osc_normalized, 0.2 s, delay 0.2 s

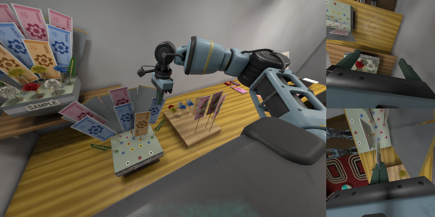R 458 -193 340, 0 16 -99, 100 0 0, 0. L 500 358 571, 0 1 -100, 1 100 1, 110. Base. Head -26 41. Camera 86 -37 650, 68 -33 -66, -43 -90 0

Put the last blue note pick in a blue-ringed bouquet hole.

[0.002, 0.001, 0.004, -0.013, 0.003, 0.000, 0.75, 0.000, 0.000, 0.000, 0.000, 0.000, 0.000, -1.00, 0.000, 0.000, 0.000, 0.000, 0.000]
